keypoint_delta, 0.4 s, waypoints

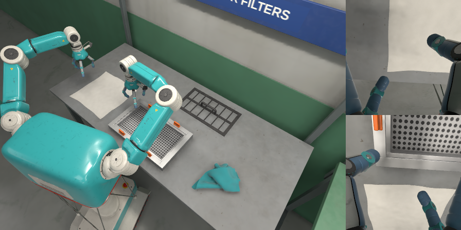R -207 878 800, 0 100 0, -99 0 -17, 71, tips 0 -46 123, 96 0 108, 0 38 124, -96 0 108. L -532 863 1018, 0 100 -1, 98 0 18, 72, tips 0 46 124, 96 0 109, 0 -39 124, -96 0 109. Base. Camera 1030, 0 80 60, 100 0 0

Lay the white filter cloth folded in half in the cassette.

R454524526469499511531499491t500517500i500500500m500489500r500500500 L493528504471500512534501492t500482500i501500499m500511500r499500499 B500500500
